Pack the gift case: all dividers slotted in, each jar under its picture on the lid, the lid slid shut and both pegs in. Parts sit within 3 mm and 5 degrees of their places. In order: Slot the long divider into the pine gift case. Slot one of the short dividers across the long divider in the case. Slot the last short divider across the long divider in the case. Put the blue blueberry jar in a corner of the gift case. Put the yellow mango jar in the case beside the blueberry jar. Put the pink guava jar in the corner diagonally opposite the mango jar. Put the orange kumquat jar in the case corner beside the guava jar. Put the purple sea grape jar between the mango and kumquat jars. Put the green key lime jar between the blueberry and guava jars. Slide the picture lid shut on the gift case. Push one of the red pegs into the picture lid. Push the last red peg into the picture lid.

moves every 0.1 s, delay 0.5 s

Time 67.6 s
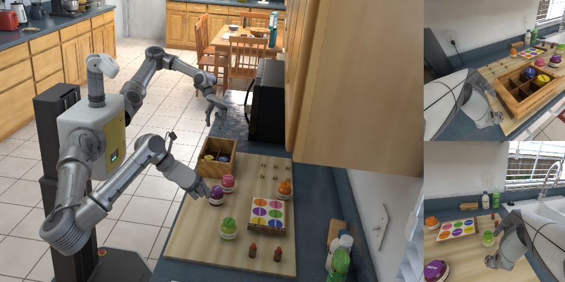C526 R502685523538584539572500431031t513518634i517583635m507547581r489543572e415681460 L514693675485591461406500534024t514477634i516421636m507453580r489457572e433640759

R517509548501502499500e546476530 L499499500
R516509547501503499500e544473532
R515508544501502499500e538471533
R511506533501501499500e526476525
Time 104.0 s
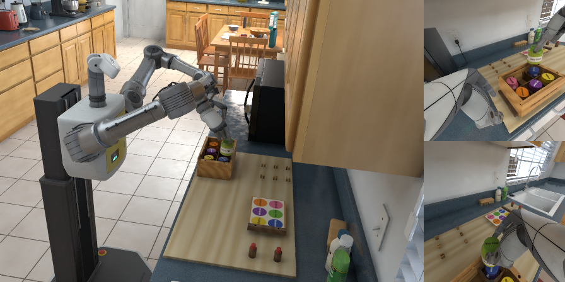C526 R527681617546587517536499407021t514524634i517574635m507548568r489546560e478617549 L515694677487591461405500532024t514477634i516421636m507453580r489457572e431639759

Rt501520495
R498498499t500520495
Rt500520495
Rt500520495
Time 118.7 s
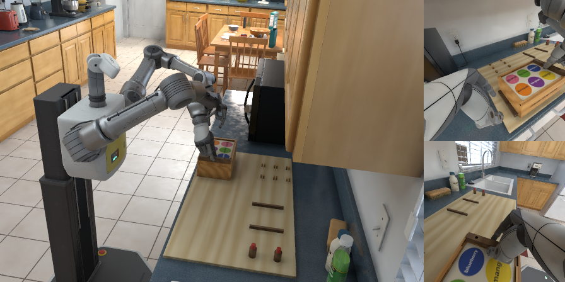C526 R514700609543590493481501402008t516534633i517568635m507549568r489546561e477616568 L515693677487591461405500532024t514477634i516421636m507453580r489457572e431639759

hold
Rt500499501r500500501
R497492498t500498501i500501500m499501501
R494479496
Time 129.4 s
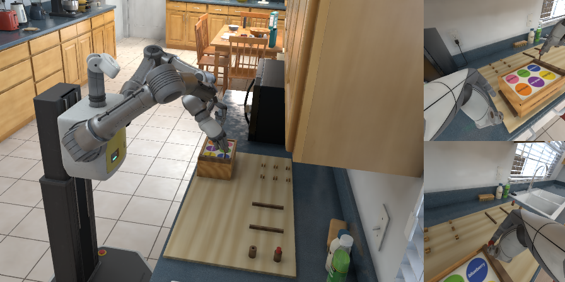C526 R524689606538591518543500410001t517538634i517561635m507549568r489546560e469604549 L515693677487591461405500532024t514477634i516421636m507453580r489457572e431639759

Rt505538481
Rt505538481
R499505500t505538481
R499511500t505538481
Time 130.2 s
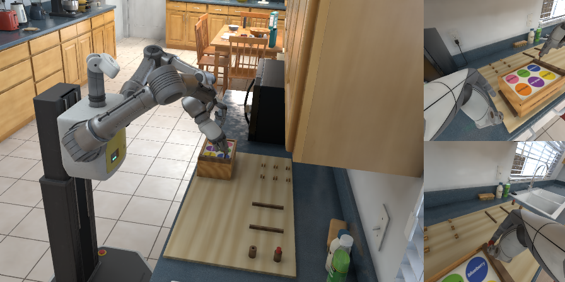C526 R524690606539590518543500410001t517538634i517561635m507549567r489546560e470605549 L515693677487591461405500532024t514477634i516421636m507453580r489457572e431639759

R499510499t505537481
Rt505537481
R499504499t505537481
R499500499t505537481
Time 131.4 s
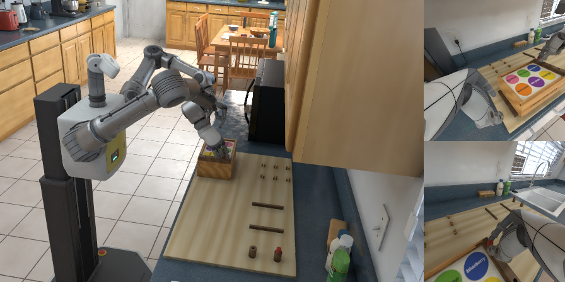C526 R524697606538591518543500410003t516537634i521563636m507549567r489546560e472608551 L515693677487591461405500532024t514477634i516421636m507453580r489457572e431639759

Rt499495501i499506500m500498508r500499506
Rt500498501m500499505r500499506
Rm499499507r500499506
Rm499500505
Rm500500505r500499503
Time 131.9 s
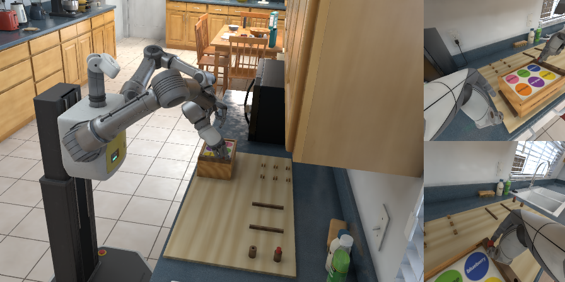C526 R524697606538591518543500410006t516534633i517565635m507549568r489546560e472608551 L515693677487591461405500532024t514477634i516421636m507453580r489457572e431639759

hold
Rm500500502
R496492497
R490478493
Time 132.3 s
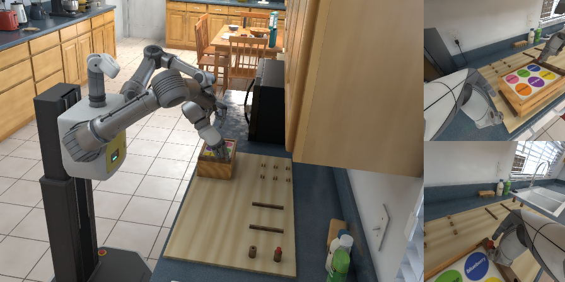C526 R524697606538591518543500410013t515530634i516571635m507547574r489544568e472608551 L515693677487591461405500532024t514477634i516421636m507453580r489457572e431639759

R491474480
R499483463e486490468
R509495450
R515502445
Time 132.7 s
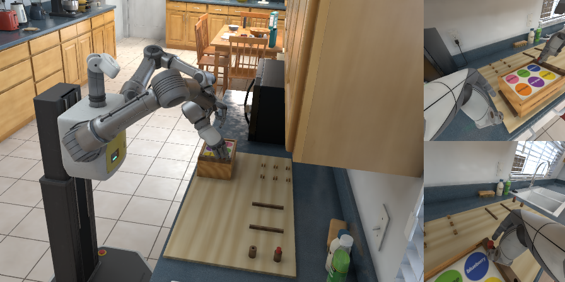C526 R524697606538591518543500410012t515530634i516571635m507547580r489543571e472608551 L515693677487591461405500532024t514477634i516421636m507453580r489457572e431639759

R516505445
R515505446
R514505446
R514505445e487509464
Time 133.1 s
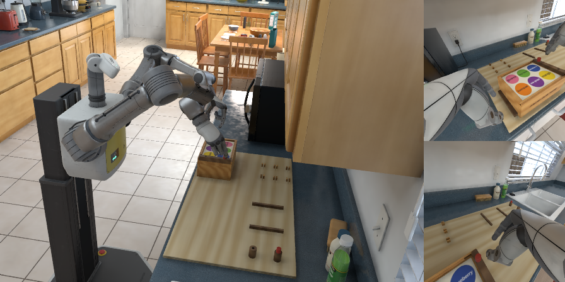C526 R523689595538590518543500410012t515530634i516571635m507546580r489543571e467603542 L514693677487591461405500532024t514477634i516421636m507453580r489457572e431639759

R515505445
R515505446
R515505446
R515505446
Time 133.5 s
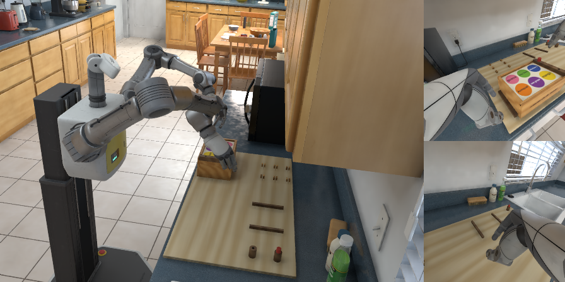C526 R531691572538591519543500410012t515530634i516571635m507546580r489543571e464606523 L515693677487591461405500532024t514477634i516421636m507453580r489457572e431639759

R515505446e487513475
R514505446e488513478
R514505447499499499500e489514479
R515505446e491515481
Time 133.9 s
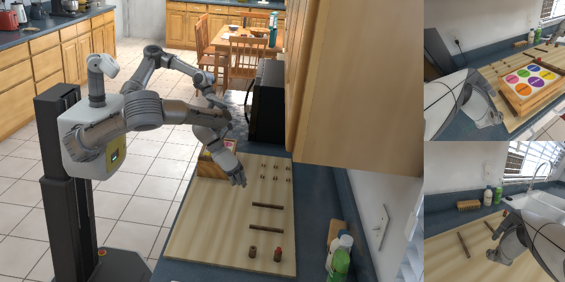C526 R539694550538591519543501410012t515530634i516571635m507546580r489543571e458610507 L515693677487591461405500532024t514477634i516421636m507453580r489457572e431639759

R515505446e493516483
R515505446e495517485
R515505446e497517487
R514505448e499517489
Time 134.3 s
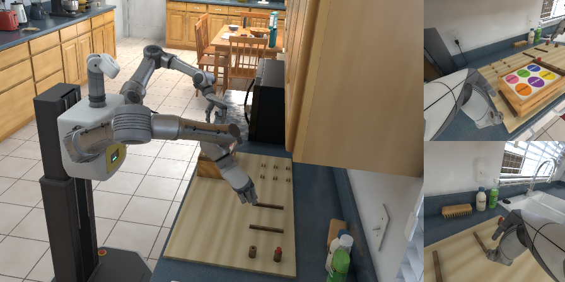C526 R546696527538591519543500410012t515530634i516571635m507546580r489543571e452616495 L515693677487591461405500532024t514477634i516421636m507453580r489457572e431639759

R512504456e501515492
R508502469
R505501481
R503500488
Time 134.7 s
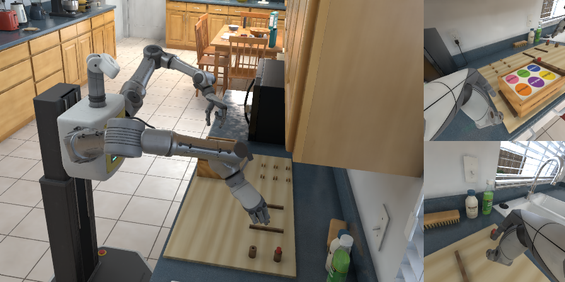C526 R554699505538591518544500410012t515530634i516571635m507546580r489543571e448622487 L515693676487591461405500532024t514477634i516421636m507453580r489457572e431639759

R501499494
R500499497
hold
hold
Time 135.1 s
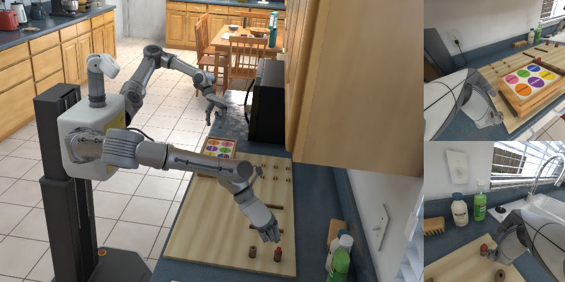C526 R559701488538591518544500410012t515530634i516571635m507546580r489543571e447628483 L515693676487591461405500532024t514477634i516421636m507453580r489457572e431639759

hold
hold
hold
R499499501
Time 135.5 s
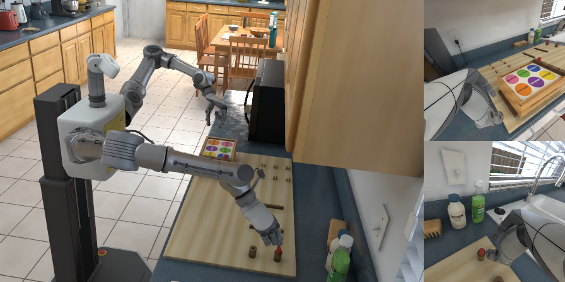C526 R560701485538591518544499410012t515530634i516571635m507546580r489543571e448629483 L515693676487591461405500532024t514477634i516421636m507453580r489457572e431639759

hold
R498499501
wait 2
R503510501
R507520503
R509523504
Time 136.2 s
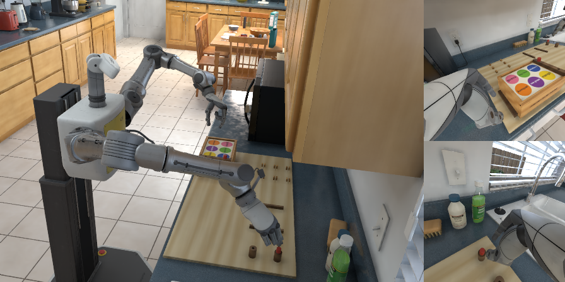C526 R560701486538591518544499410012t515530634i516571635m507546580r489543571e448629483 L515693676487591461405500532024t514477634i516421636m507453580r489457572e431639759

R508519503
R506516503
R504513503
R501508502
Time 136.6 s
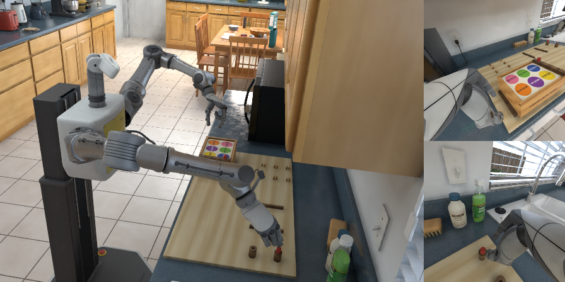C526 R561704486538591518544500410012t515530634i516571635m507546580r489543571e448630483 L515693676487591461405500532024t514477634i516421636m507453580r489457572e431639759

R500502500
hold
Rt500501500
Rt501504500i500496500
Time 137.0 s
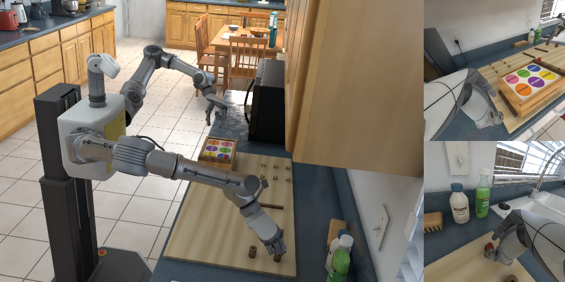C526 R565712488538591518544500410012t515530634i516571635m507546580r489543571e454634485 L515693676487591461405500532024t514477634i516421636m507453580r489457572e431639759

hold
Rt500504500i500496500
Rt500503500i500496500
Rt500503500i500496500
Rt501503500i501496500
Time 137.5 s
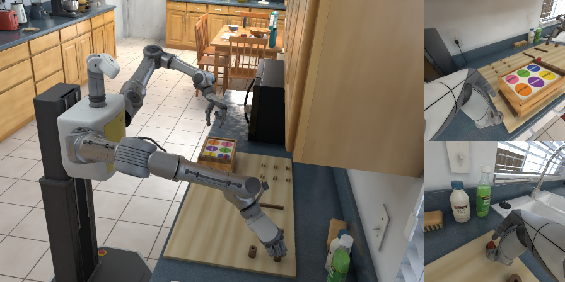C526 R565713488538591518544499410012t515531634i516571635m507546580r489543571e455635485 L515693676487591461405500532024t514477634i516421636m507453580r489457572e430639759

Rt500499500i501495500
Rt500504499i500495499
Rt501511497i501491497m500500497r500500497
R499498500t502517495i502488495
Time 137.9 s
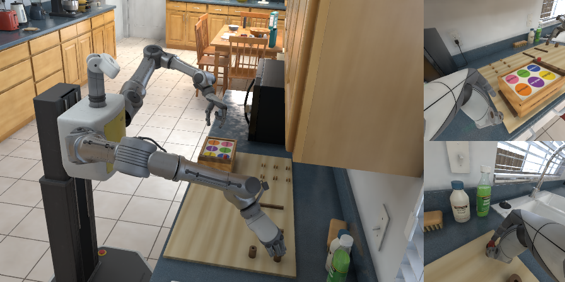C526 R565713488538591518544499410004t516535634i517566635m507546580r489543571e455635486 L515693676487591461405500532024t514477634i516421636m507453580r489457572e431639759

R498491500t501516495i502488495m500500496r500500497
R498483500t502517495i503485495m500500497r500500497
R499473500t502516495m500500497r500500497
R499467501501500500500t502516494i503484494m500500497r500500497
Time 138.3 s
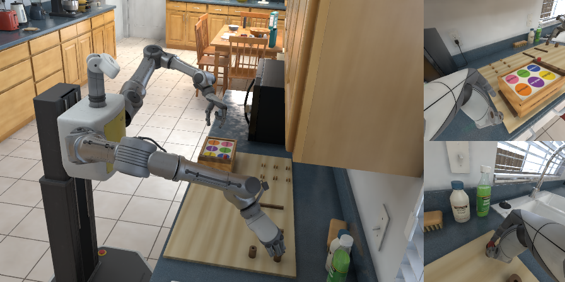C526 R565713488538591518544499410003t516535634i517562636m507547580r489543571e455635485 L515693676487591461405500532024t514477634i516421636m507453580r489457572e431639759

R496467506t502516494i502483493m500500497r500501497e495485504
R492470514t502516494m500500497r500501497e495483505
R485478529t502517495i502484494m500500497
R479487543t502517494m500500497r500501498
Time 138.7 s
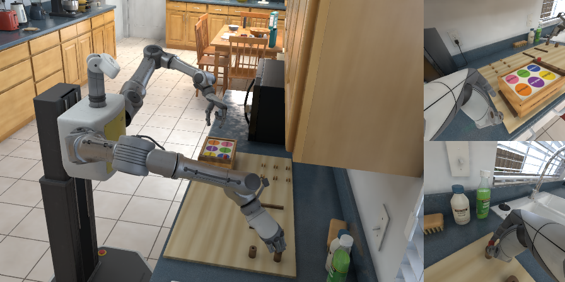C526 R565709488538591518544499410001t516538634i518563636m507547575r489543566e454634485 L515693676487591461405500532024t514477634i516421636m507453580r489457572e431639759

R477492549t502517494m500501497
R476493551t502517494r500501499
R476494551t502517495m500501499r500502499
R476494551500500501500t502517495e505483516
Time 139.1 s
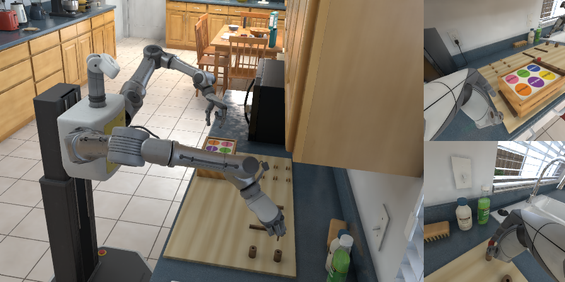C526 R563696492538590519544500410001t516537634i517562635m507547572r489544562e451628486 L515693676487591461405500532024t514477634i516421636m507453580r489457572e430639759

R476494550t502517495e507483519
R475493551t502517494
R475493550
R476494550
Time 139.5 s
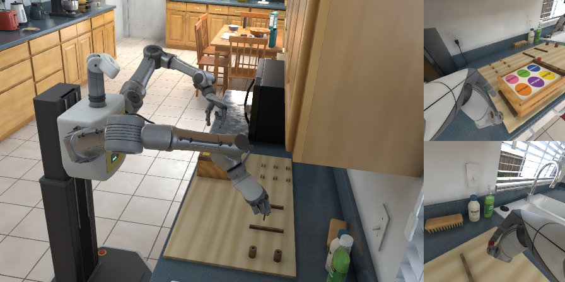C526 R553692513539590519544500410001t516538634i518562635m507548568r489545561e448620489 L515693677487591461405500532024t514477634i516421636m507453580r489457572e431639759

R476494550
R476494550e513485529
R476494550e512484532
R476493550
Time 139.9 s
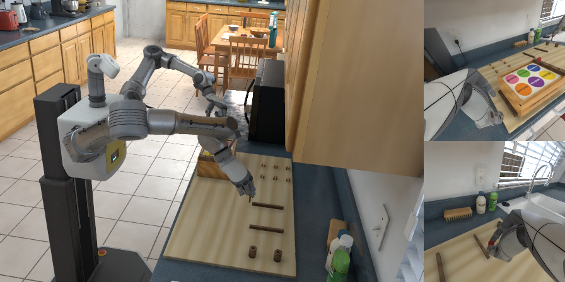C526 R543689534539590518543499410002t516538634i518563635m507548568r489547560e449613495 L515693677487591461405500532024t514477634i516421636m507453580r489457572e431639759

R475493549
R475494549
R476496549
R476497549e512490543
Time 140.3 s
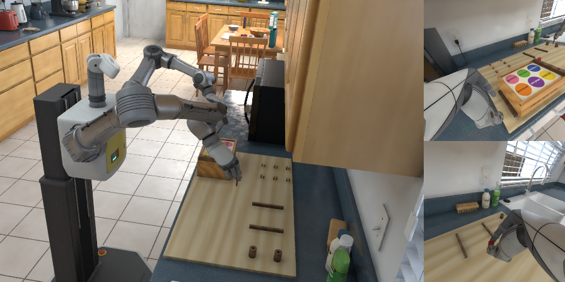C526 R532687554539590518543499410001t516538634i518563636m507548568r489547560e453606505 L515693677487591461405500532024t514477634i516421636m507453580r489457572e431639759

R476499549e511491545
R476500549e510494545
R477501548e509497545
R478502544e507499543
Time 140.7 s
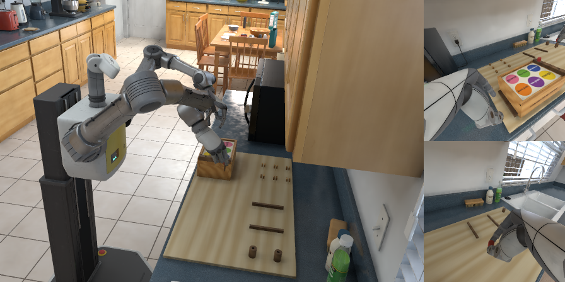C526 R522684576539590518543500410001t516538634i518563636m507548568r489547560e457601520 L515693677487591461405500532024t514477634i516421636m507453580r489457572e431639759

R483501534501500500500
R488501521
R494500509
R497499501500500500500
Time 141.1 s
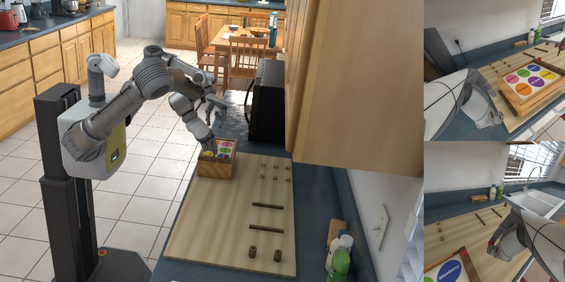C526 R511684596538591518543499410001t516538634i518563636m507548568r489547560e461596538 L515694677487591461405500532024t514477634i516421636m507453580r489457572e431639759

hold
R499499499
hold
hold
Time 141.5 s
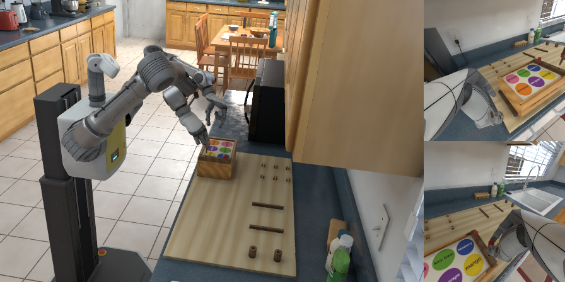C526 R505685609538591518543500410001t516538634i518563636m507548568r489547560e462595553 L515693677487591461405500532024t514477634i516421636m507453580r489457572e431639759

hold
R499499498
hold
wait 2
R498503499t505527489i504474488r500499501
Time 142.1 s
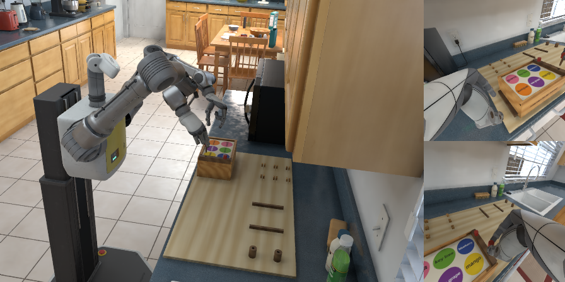C526 R505685610538591518543500410001t516538634i518563636m507548568r489547560e462595553 L515693677487591461405500532024t514477634i516421636m507453580r489457572e431639759

R498506499t507537481i507464480
R499507499t507538480i507463479
R499506499t507538481r500500499
R498506499t507538481i508462479
R498506498t506538481
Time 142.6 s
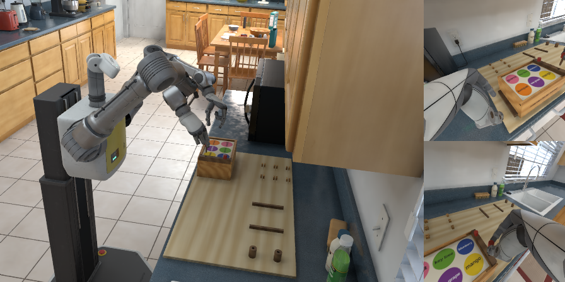C526 R505685609538591518543500410001t516538634i518563636m507548568r489547560e462595553 L515693677487591461405500532024t514477634i516421636m507453580r489457572e431639759

R498506498t506538481
R499505499t506537480r500501500
R499504499t506537480i508462478
Rt506537481
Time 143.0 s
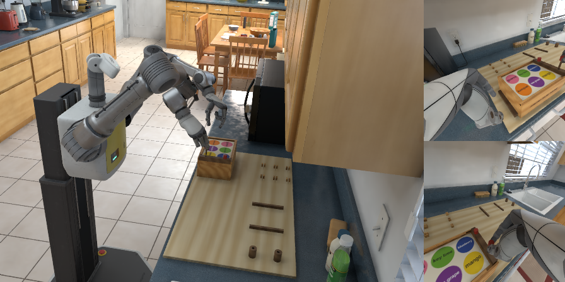C526 R505688609538591518543500410000t517539634i517562635m507548568r489546560e463597554 L515693677487591461405500532024t514477634i516421636m507453580r489457572e431639759

Rt506537481
Rt506537481
R499502500t506537481
R498507500501500498500t506537481
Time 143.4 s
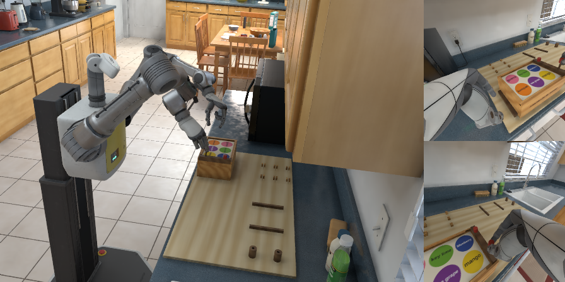C526 R505690609539590518543500410000t517540634i517563636m507548568r489547560e464598555 L515693677487591461405500532024t514477634i516421636m507453580r489457572e431639759

R497513500501500497500t506537481
R497517500t506537481
R499516500500499499500t506537481
R499513500t506537481
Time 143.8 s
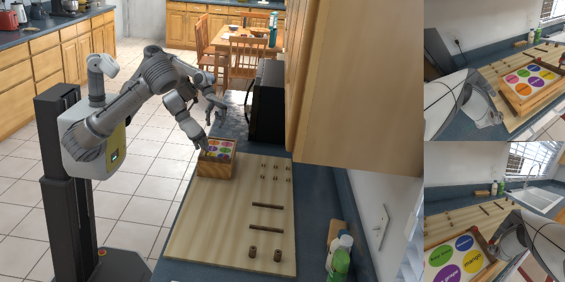C526 R505691609539590518543500410000t517540634i517563635m507548568r489547560e464598555 L515693677487591461405500532024t514477634i516421636m507453580r489457572e431639759

R499510500500500500500t506537481
R499507500t506537481
R499505500t506537481
R500502499t506536481
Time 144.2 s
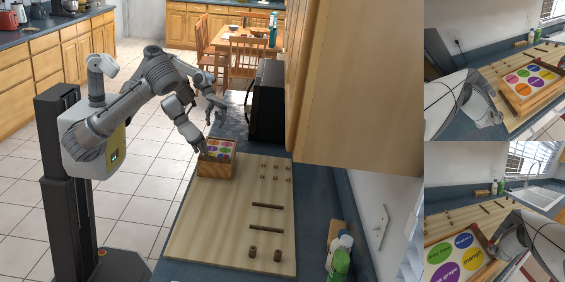C526 R504695609541589519543499410000t517540634i517563635m507548568r489547560e466599557 L515693677487591461405500532024t514477634i516421636m507453580r489457572e431639759

R500499499t505528488i506470486
Rt501510497i501489497
Rt500501500i500501500
Rt500500499
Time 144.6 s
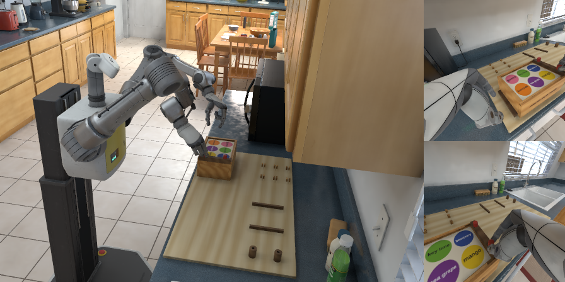C526 R504697609542589518543498410000t517540634i517563635m507548568r489547560e467601558 L514693677487591461405500532024t514477634i516421636m507453580r489457572e431639759

R499500500t500500499i500501499
hold
Rt500498500i500502500
Rt499493500i500506500m500499503r500499503
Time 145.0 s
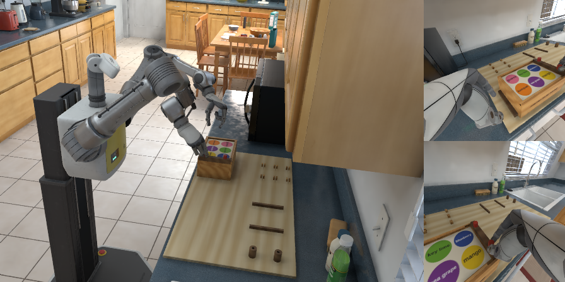C526 R504697609542589518543499410001t517538634i517564636m507548568r489547560e467601558 L515693677487591461405500532024t514477634i516421636m507453580r489457572e431639759

Rt499492500i500507500m500497505r500497506
Rt499496501i499503500m500499507r500497507
Rr500498507
Rm500500503
Rm500500502r500500503
